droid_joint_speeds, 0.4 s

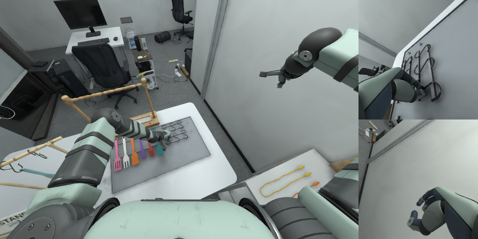R joints 142 46 41 90 72 14 -34, 561 -447 462, 2 -32 -95, 87 -46 17, 7, tips 15 25 90, 15 53 92, 6 36 62, -8 34 56. L joints 84 10 23 81 -8 20 -56, 501 84 17, 0 1 -100, -80 61 0, 0, tips 12 -34 105, 14 -44 106, 5 -37 58, -9 -34 52. Torso joints 835. Base. Head 0 55. Camera 126 -2 807, 57 0 -82, 0 -100 0

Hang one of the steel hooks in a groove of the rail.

[0.01, 0.01, 0.00, 0.02, 0.01, 0.00, 0.00, 0.91, 0.000, 0.000, 0.000, 0.000, 0.000, 0.000, 0.000, 0.000, 0.000, 0.000, 0.000, 0.000, 0.04, 0.01, 0.00, 0.06, 0.01, 0.02, 0.00, 1.00, 0.000, 0.000, 0.000, 0.000, 0.000, 0.000, 0.000, 0.000, 0.000, 0.000, 0.000, -0.002, 0.000, 0.000, 0.000, 0.000, 0.00, 0.00]
